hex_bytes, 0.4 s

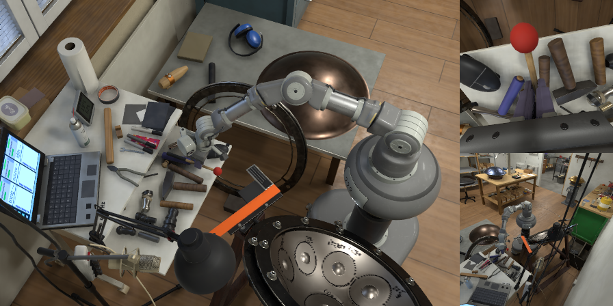R -165 1649 977, -20 98 -5, -37 -12 -92, 8. Camera 2384, -3 85 53, 100 3 0

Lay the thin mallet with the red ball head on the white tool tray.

8007FF800800800800FFF
